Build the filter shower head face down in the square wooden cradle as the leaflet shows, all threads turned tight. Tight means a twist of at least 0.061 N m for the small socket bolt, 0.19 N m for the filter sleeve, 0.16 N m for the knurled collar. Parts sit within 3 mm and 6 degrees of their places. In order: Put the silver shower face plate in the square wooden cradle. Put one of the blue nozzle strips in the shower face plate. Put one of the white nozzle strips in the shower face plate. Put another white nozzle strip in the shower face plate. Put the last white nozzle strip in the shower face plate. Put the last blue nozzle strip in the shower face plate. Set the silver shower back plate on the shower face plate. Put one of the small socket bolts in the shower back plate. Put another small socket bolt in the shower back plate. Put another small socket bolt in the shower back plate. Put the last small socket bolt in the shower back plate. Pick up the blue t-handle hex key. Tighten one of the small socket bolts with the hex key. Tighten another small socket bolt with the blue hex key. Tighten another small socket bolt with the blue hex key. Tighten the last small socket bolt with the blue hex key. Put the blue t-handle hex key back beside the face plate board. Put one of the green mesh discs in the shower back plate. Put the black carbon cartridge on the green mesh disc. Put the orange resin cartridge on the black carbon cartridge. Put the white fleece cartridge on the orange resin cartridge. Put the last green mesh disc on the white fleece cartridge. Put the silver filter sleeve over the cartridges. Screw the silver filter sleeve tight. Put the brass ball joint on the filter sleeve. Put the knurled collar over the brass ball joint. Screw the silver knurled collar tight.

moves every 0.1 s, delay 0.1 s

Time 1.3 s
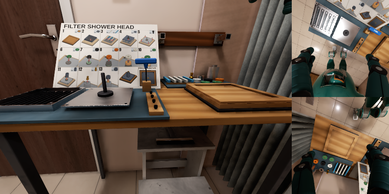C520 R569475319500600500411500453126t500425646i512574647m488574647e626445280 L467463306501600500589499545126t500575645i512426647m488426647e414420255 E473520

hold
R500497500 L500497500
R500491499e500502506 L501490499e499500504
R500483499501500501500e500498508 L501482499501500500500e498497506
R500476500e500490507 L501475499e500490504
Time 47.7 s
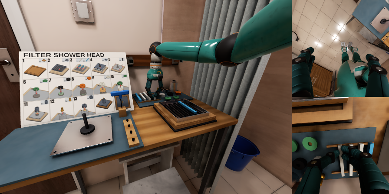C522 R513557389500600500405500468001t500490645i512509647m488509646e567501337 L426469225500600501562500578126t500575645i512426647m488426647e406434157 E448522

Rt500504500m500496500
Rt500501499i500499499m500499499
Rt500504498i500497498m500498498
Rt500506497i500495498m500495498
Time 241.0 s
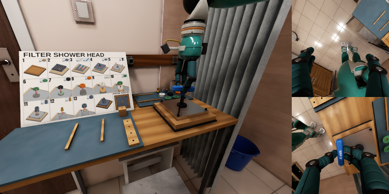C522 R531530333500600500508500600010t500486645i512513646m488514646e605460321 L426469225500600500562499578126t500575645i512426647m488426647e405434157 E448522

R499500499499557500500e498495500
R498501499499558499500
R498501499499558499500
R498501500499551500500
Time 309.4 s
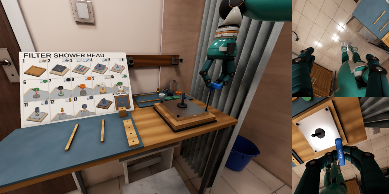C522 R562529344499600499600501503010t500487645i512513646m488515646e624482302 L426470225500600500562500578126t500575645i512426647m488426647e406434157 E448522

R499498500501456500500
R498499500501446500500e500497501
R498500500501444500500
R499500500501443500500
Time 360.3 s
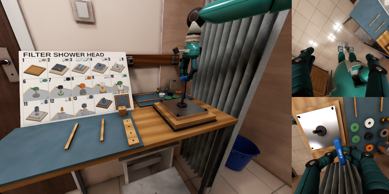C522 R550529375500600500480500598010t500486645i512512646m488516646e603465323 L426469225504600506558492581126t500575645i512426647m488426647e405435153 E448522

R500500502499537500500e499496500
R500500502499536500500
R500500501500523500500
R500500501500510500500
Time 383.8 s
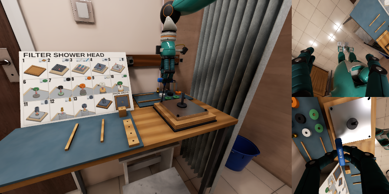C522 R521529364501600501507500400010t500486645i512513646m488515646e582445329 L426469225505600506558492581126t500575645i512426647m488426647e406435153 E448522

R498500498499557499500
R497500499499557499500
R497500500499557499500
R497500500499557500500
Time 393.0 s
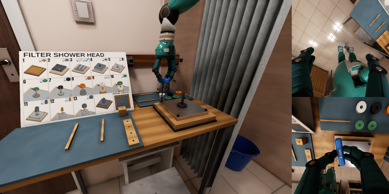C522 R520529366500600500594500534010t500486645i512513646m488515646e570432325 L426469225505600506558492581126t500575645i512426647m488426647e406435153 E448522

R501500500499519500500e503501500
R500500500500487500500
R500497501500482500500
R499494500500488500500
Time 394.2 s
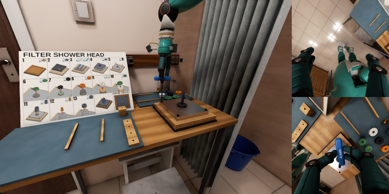C522 R519527365500600500526501597010t500486645i512513646m488515646e576438327 L426469225505600506558492581126t500575645i512426647m488426647e406435153 E448522

R500500497501441501500
R500499497502441501500
R500499497501441501500
R501500498501441500500
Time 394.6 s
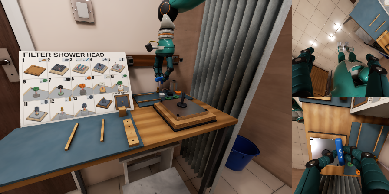C522 R518527364500600500442500582010t500486645i512513646m488515646e578441328 L426469225505600506558492581126t500575645i512426647m488426647e406435153 E448522

R502500498501442500500
R502500498501441500500
R503500499501441500500
R502499499501441501500
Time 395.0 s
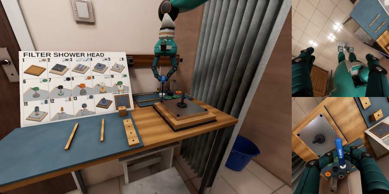C522 R519527363500600500400500509010t500486645i512513646m488515646e580443328 L426469225505600506558492581126t500575645i512426647m488426647e406435153 E448522

R502499500501441501500
R503500501501441500500
R503500501501441500500
R502500501501441501500
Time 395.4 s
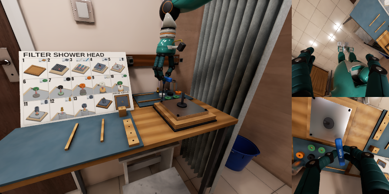C522 R520527363500600500430500429010t500486645i512513646m488515646e582444328 L426469225505600506558492581126t500575645i512426647m488426647e406435153 E448522

R502500502501441501500
R501500503502442500500
R501499503502441500500
R500499502501445500500
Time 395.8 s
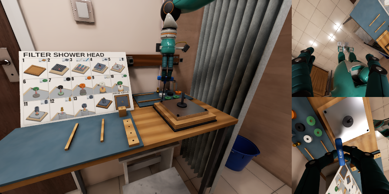C522 R521527364500600500508500400010t500486645i512513646m488515646e583445328 L426469225505600506558492581126t500575645i512426647m488426647e405435153 E448522

R500501501501465500500
R500503501
R500502500500498500500
hold
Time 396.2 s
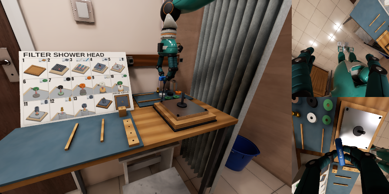C522 R521528365500600501558500418010t500486645i512513646m488515646e582445328 L426469225505600506558492581126t500575645i512426647m488426647e406435153 E448522

hold
hold
R499500500
R499502500
R500504500
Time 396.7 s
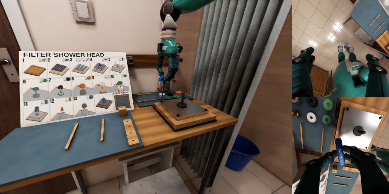C522 R521528365500600501558500418010t500486645i512513646m488515646e582445329 L426469225505600506558492581126t500575645i512426647m488426647e406435153 E448522

R500504500
R500503500
R500502500
hold
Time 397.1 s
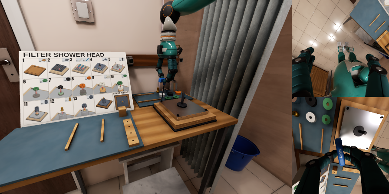C522 R521529365501600501558500418010t500486645i512513646m488515646e581444329 L426469225505600506558492581126t500575645i512426647m488426647e406435153 E448522

hold
R500500499499523500500
R500500498499547500500
R499500497499556500500
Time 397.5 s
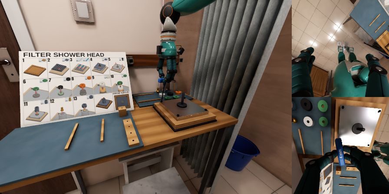C522 R521529364500600500538500407010t500486645i512513646m488515646e581444329 L426469225505600506558492581126t500575645i512426647m488426647e406435153 E448522

R499500497499557500500e501501501
R499500498498557500500
R499500499498557499500
R497500499498557499500
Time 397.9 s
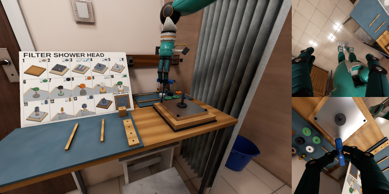C522 R520530363500600500456500410010t500486645i512513646m488515646e581445329 L426469225504600506558492581126t500575645i512426647m488426647e406435153 E448522

R497500499499557499500
R498500500499557500500
R498500500499557500500
R498500501498557500500
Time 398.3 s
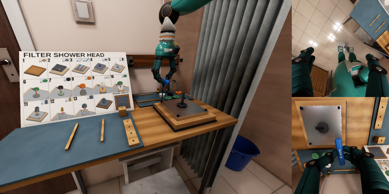C522 R519530363500600499404500473010t500486645i512513646m488515646e579443328 L426469225505600506558492581126t500575645i512426647m488426647e406435153 E448522

R498500501498557499500
R498500501499557499500e496497500
R498500502499557500500
R499500502499557500500
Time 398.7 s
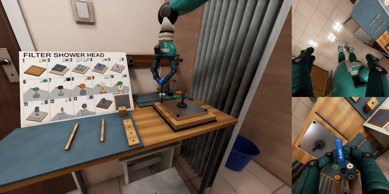C522 R518530364500600499416500554010t500486645i512513646m488515646e577441328 L426469225504600506558492581126t500575645i512426647m488426647e406435153 E448522

R500500502498557499500
R500500502498557500500
R500500503499557500500
R501501502499557499500
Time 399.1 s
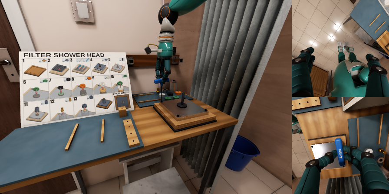C522 R518530365498600499485500599010t500486645i512513646m488515646e576439328 L426469225505600506558492581126t500575645i512426647m488426647e406435153 E448522

R501501502498557499500
R502500501498557500500
R502501501499557500500e490488495
R502501500499557499500
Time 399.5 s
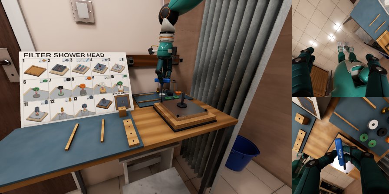C522 R519530365499600500564501577010t500486645i512513646m488515646e573435326 L426469225505600506558492581126t500575645i512426647m488426647e406435153 E448522

R502501500498557499500e489489495
R502501499498556500500e493492496
R503501499499551500500
R501501500500521500500e503502501
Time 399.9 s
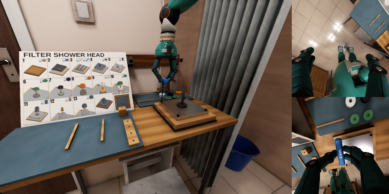C522 R520529365499600500600501505010t500486645i512513646m488515646e568430324 L426469225504600506558492581126t500575645i512426647m488426647e406435153 E448522

R499500500500488500500
R500498501500482500500
R500495501500489500500
R498494500501477500500
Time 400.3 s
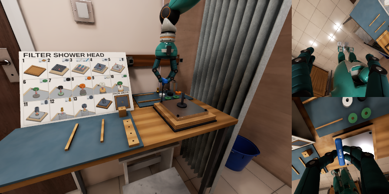C522 R520529365499600500600501509010t500486645i512513646m488515646e570432325 L426469225505600506558492581126t500575645i512426647m488426647e406435153 E448522

R497497500501457501500
R499500500501446501500
R499500500501444501500
R498499499502444500500
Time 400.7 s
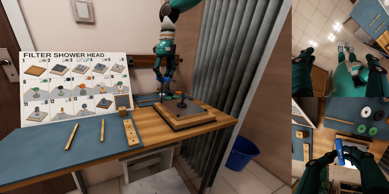C522 R519528365499600500575501566010t500486645i512513646m488515646e574435326 L426469225505600506558492581126t500575645i512426647m488426647e406435153 E448522

R498499499502444500500
R498499498501444501500
R499499498501443501500
R500500498501443500500
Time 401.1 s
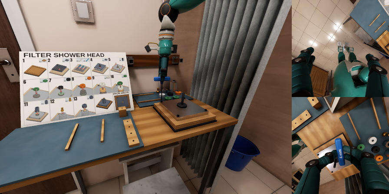C522 R518528365499600499502501600010t500486645i512513646m488515646e577439328 L426469225505600506558492581126t500575645i512426647m488426647e406435153 E448522

R500500498502444500500
R500499498501444501500i500486494
R500499498501444501500
R501500498501443501500
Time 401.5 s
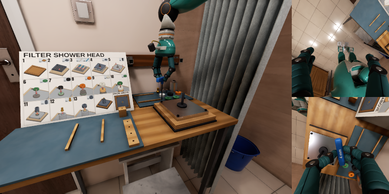C522 R518528364499600499427500568010t500486645i512513646m488515646e579441328 L426469225505600506558492581126t500575645i512426647m488426647e406435153 E448522

R501500498501443500500
R502500498502444500500
R502499499502443501500
R503500500501444501500
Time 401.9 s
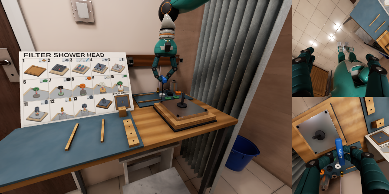C522 R519528363500600500400500491010t500486645i512513646m488515646e580443328 L426469225505600506558492581126t500575645i512426647m488426647e406435153 E448522

R503500500501444500500
R502500500501443500500
R502499501501446500500
R501501501501465500500
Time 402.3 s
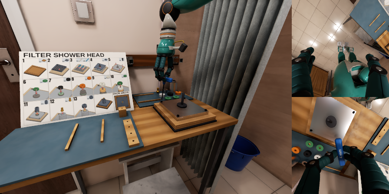C522 R520528363500600499440499420010t500486645i512513646m488515646e581444328 L426469225505600506558492581126t500575645i512426647m488426647e406435153 E448522

R500502500501486500500
R500502500
hold
hold
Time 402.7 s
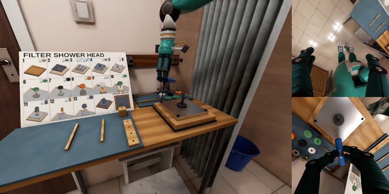C522 R520528363501600500459500409010t500486645i512513646m488515646e581444328 L426469225505600506558492581126t500575645i512426647m488426647e406435153 E448522

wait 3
R500502500
R500503501
R500504500
R500504500
